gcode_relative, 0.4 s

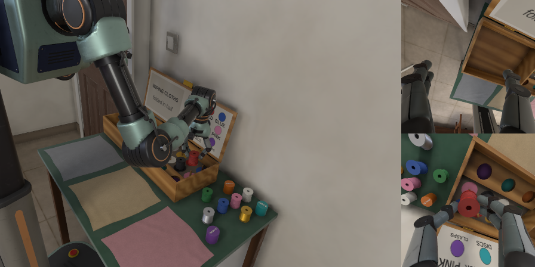R 405 -349 160, 0 1 -100, -20 98 1, 32, tips 0 -25 146, 12 24 146, -12 24 147. L 559 188 258, 0 0 -100, 0 -100 0, 126, tips 0 75 145, 12 -74 147, -12 -74 147. Base. Camera -342 -724 736, 78 38 -50, 50 -86 13

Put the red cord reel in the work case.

T1 G91 G1 X66.1 Y38.8 Z-5.2 A0.0 B-0.1 C-1.0 S17.4
T2 G91 G1 X0.0 Y0.4 Z-0.1
